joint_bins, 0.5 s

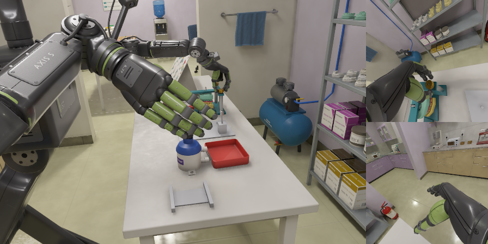R joints 93 80 -62 142 55 -106 141, 418 -344 328, 73 18 -66, 24 -97 0, 96, tips 15 -12 123, 21 106 124, 4 106 125, -13 107 122, -28 104 102. L joints 84 48 -83 72 55 -66 56, 650 368 121, 3 -1 -100, -91 -42 -2, 26, tips 10 -24 124, 30 -62 125, 8 -68 125, -9 -40 68, -21 -39 61. Torso joints 435. Base. Camera 355 -784 497, 9 91 -41, 99 -13 -6

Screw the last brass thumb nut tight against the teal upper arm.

128 128 128 128 128 128 128 255 128 128 128 128 128 128 128 128 128 128 128 128 128 128 128 128 128 128 128 128 128 128 5 131 114 126 122 135 127 127 139 126 128 128 128 128 128 128 128 128 128 128
